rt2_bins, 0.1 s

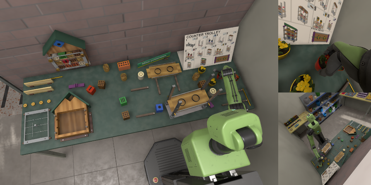R 562 -480 71, -1 -2 -100, 66 -75 1, 45, tips 15 14 124, 24 74 125, 7 74 125, -10 37 60. Base. Camera 35 300 1381, 37 -8 -92, -23 -97 -1

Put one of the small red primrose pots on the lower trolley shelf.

0 128 128 138 126 127 127 176 128 128 128 128 128 128 128 128 128 128 128 128 128 128 128
